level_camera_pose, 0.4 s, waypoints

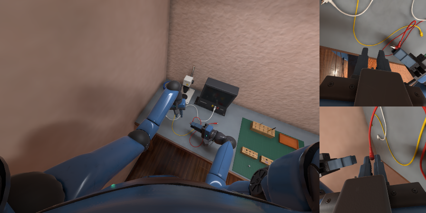R 219 752 364, -72 29 62, 18 95 -24, 10. L 125 699 412, 23 96 -17, 95 -26 -18, 22. Base. Camera 1703, 0 83 56, 100 0 0
R555688341428529562518595476010 L531675353523596483595474482022 B500500500

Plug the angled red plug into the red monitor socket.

R567685342439532573484585450000 L531675353522596483595475482022
